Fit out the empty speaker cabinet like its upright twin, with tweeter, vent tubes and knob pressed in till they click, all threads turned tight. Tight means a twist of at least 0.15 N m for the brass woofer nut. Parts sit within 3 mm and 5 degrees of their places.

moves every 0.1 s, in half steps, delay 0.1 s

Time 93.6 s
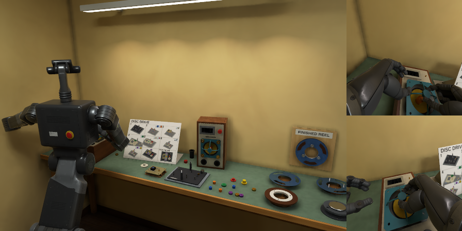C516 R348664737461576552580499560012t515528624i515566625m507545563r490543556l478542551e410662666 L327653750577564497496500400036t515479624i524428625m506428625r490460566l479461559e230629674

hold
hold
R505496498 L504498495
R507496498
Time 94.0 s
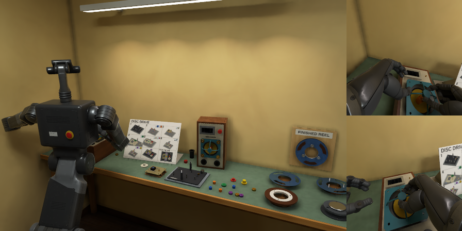C516 R347664737461576552580499561012t515528624i515566625m507545563r490543556l478542551e410662666 L326654750577564497496500400036t515479624i524428625m506428625r490460566l479461559e230629674

hold
L503496497
hold
L503498499
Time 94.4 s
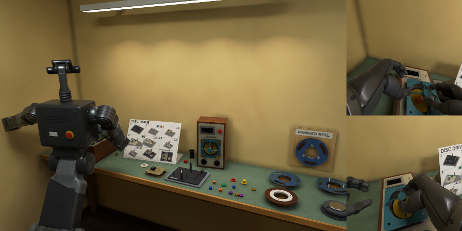C516 R348664737461576552580499561012t515528624i515566625m507545563r490543556l478542551e411662666 L327654749577564497496499400036t515479624i524428625m506428625r490460566l479461559e230629674

R501500496
R500506494497500501500
R500514494
R501516496
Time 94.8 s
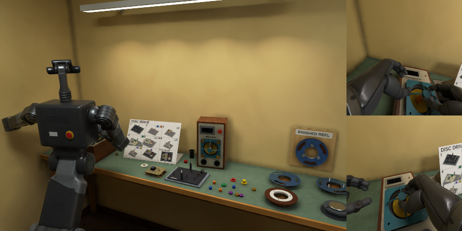C516 R348665737461577551580500561012t515528624i515566625m507545563r490543556l478542551e411662666 L327654749577564497496500400036t515479624i524428625m506428625r490460566l479461559e230629674

R503518499
R501520498
R501516496
hold
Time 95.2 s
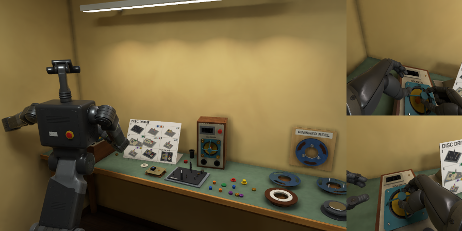C516 R348670737461577551580500560012t515528624i515566625m507545563r490543556l478542551e411664663 L327654749577564497496500400036t515479624i524428625m506428625r490460566l479461559e230629674

hold
R501498498
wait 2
Rt501509498i501491498
Rt500503499i500497499
R503496499t500499500i500501500
Rt500499500i500501500
